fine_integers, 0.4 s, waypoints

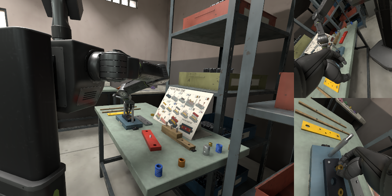R 557 -42 76, 0 0 -100, 100 4 0, 11, tips 12 25 104, 20 49 106, 5 49 106, -8 34 49, -18 35 44. L 422 261 230, 3 -1 -100, 8 100 -1, 28, tips 13 -19 104, 21 -59 106, 5 -60 106, -8 -34 56, -18 -33 50. Base. Camera -387 -474 372, 94 29 -18, 30 -95 4
55744,-4175,7598,21798,22600,0,1146,1249,2505,10442,2047,4892,10573,539,4931,10561,-811,3417,4883,-1783,3457,4442,42156,26104,22951,1254,31132,-153,2806,1268,-1881,10421,2052,-5933,10579,504,-5961,10578,-816,-3366,5576,-1789,-3271,4974,0,0,0

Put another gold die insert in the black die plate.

56008,-4200,6995,21718,22505,-15,0,1449,3305,10242,1908,4418,10474,539,4531,10261,-820,3429,4850,-1783,3457,4342,42155,26089,22957,1254,31132,-139,2846,1247,-1851,10418,2050,-5939,10577,502,-5967,10575,-823,-3428,5495,-1735,-3259,4901,-2,-13,0
